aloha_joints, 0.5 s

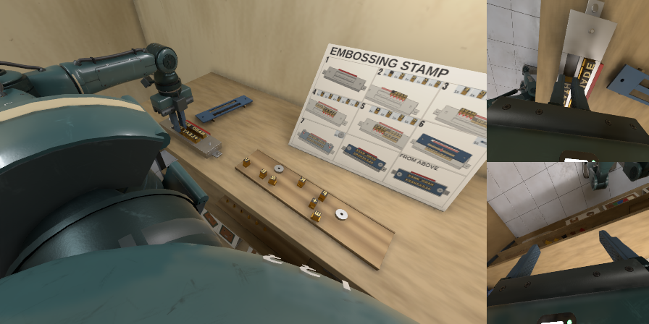R joints 40 112 -14 124 -60 103 -154, 260 -404 257, 0 0 -100, 0 100 0, 110. L joints 101 107 -105 97 87 -87 -90, 273 599 45, -1 -1 -100, 99 17 -1, 13. Torso joints 336. Base. Head 49 47. Camera 81 61 444, 45 52 -73, 76 -65 0
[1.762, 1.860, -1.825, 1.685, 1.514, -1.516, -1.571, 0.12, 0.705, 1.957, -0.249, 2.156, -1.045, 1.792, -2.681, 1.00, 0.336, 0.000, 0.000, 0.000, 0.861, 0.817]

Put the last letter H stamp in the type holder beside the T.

[1.755, 1.859, -1.836, 1.694, 1.514, -1.499, -1.560, 0.00, 0.705, 1.957, -0.251, 2.155, -1.045, 1.792, -2.682, 1.00, 0.336, 0.000, 0.000, 0.000, 0.861, 0.817]
